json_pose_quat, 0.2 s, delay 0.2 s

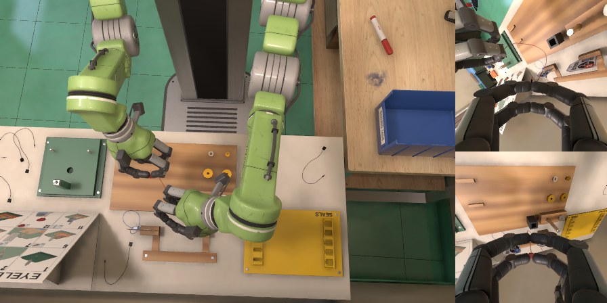R 429 -82 166, 30 27 -91, -1 96 28, 0, tips 18 -7 130, 18 6 130, -18 9 131, -18 -10 131. L 527 -35 201, -5 -65 -76, 51 63 -58, 0, tips 18 7 130, 18 -6 131, -18 -6 130, -18 6 130. Base. Camera 595 89 976, -26 -1 -97, -3 100 0
{"right": {"position": [0.429, -0.082, 0.166], "rotation": [0.153, 0.019, 0.978, 0.141], "gripper": 0.000, "thumb": [0.018, -0.007, 0.130], "index": [0.018, 0.006, 0.130], "middle": [-0.018, 0.009, 0.131], "ring": [-0.018, -0.010, 0.131]}, "left": {"position": [0.527, -0.035, 0.201], "rotation": [0.071, 0.259, 0.900, -0.343], "gripper": 0.000, "thumb": [0.018, 0.007, 0.130], "index": [0.018, -0.006, 0.131], "middle": [-0.018, -0.006, 0.130], "ring": [-0.018, 0.006, 0.130]}, "base": [0.000, 0.000, 0.000]}

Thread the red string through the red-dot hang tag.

{"right": {"position": [0.449, -0.071, 0.152], "rotation": [0.106, 0.024, 0.985, 0.135], "thumb": [0.018, -0.006, 0.130], "index": [0.018, 0.003, 0.129], "middle": [-0.018, 0.004, 0.129], "ring": [-0.018, -0.005, 0.129]}, "left": {"position": [0.566, -0.050, 0.180], "rotation": [0.015, 0.131, 0.920, -0.368], "thumb": [0.018, 0.001, 0.126], "index": [0.018, 0.004, 0.124], "middle": [-0.018, 0.004, 0.125], "ring": [-0.018, -0.004, 0.125]}}
